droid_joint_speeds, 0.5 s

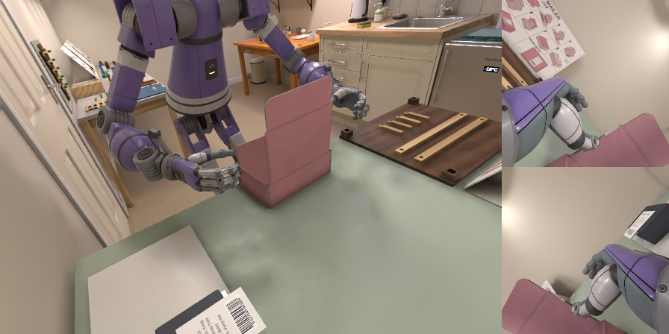R joints 7 35 5 100 135 -24 -9, 487 -258 962, 46 89 1, 89 -46 -1, 57, tips 15 11 124, 20 83 125, 4 83 125, -12 84 122. L joints 28 41 -28 98 -17 11 146, 525 117 963, 30 -96 2, -96 -30 1, 58, tips 15 -10 124, 21 -83 125, 4 -83 125, -13 -83 122. Torso joints 470. Base. Camera 906 -501 1261, -68 48 -56, 64 75 -14

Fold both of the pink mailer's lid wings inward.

[0.20, -0.04, -0.25, -0.02, -0.13, 0.19, 0.07, 0.40, 0.000, 0.000, 0.000, 0.000, 0.000, 0.000, 0.000, 0.000, 0.000, 0.000, 0.000, 0.000, 0.17, -0.17, -0.17, -0.08, -0.02, -0.14, -0.06, 0.40, -0.002, 0.000, 0.002, 0.000, 0.000, 0.000, 0.000, 0.000, 0.000, 0.000, 0.000, 0.000, 0.000, 0.000, 0.000, 0.000]
